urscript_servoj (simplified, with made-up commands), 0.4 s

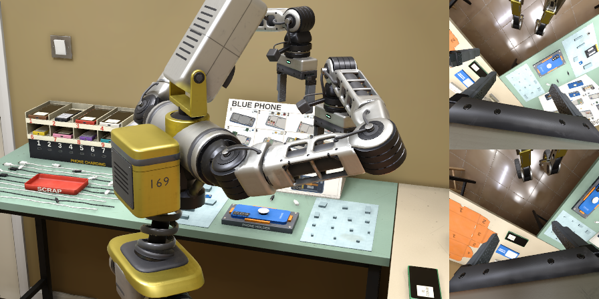R joints 121 53 -87 120 -59 104 -109, 323 -189 342, 0 0 -100, 0 100 0, 110. L joints 137 14 -97 89 -44 97 -106, 342 7 425, 0 0 -100, 0 100 0, 110. Torso joints 418. Base. Camera -563 -1301 871, 45 83 -34, 88 -47 1
right: servoj([2.1121, 0.9200, -1.5242, 2.0921, -1.0354, 1.8075, -1.8964])
right: rq_move(0)
left: servoj([2.3959, 0.2506, -1.6886, 1.5463, -0.7758, 1.6885, -1.8451])
left: rq_move(0)
set_torso([0.418])
set_base([0.000, 0.000, 0.0000])

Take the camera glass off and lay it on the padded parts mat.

right: servoj([2.1127, 0.9184, -1.5240, 2.0928, -1.0354, 1.8069, -1.8944])
left: servoj([2.3960, 0.2521, -1.6887, 1.5477, -0.7757, 1.6887, -1.8455])
set_base([0.038, 0.005, 0.2547])
